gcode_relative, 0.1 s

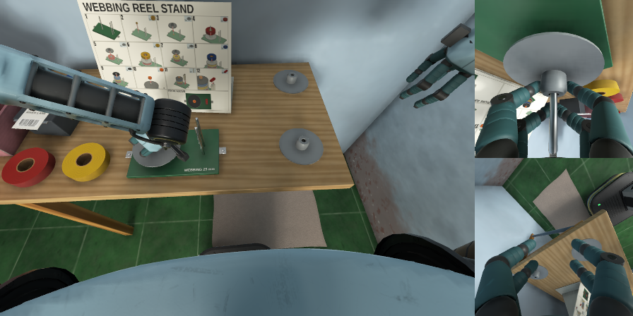R 442 -455 994, 13 16 -98, -77 64 0, 51, tips 18 -34 131, 19 33 131, -19 33 131, -19 -33 131. L 449 205 876, 44 51 -74, -76 65 0, 30, tips 19 23 131, 19 -24 131, -19 -6 126, -19 6 126. Base. Camera 119 -8 1304, 49 -4 -87, -9 -100 0

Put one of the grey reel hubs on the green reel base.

T1 G91 G1 X0.0 Y0.0 Z0.0 A0.0 B0.0 C0.0 S51.7
T2 G91 G1 X0.5 Y0.4 Z-3.3 A0.0 B0.0 C0.0 S15.2
T2 M100 (thumb) 0.0 7.2 2.7
T2 M100 (index) 0.0 -11.4 6.4
T2 M100 (middle) 0.0 -3.9 2.3
T2 M100 (ring) 0.0 4.1 2.4
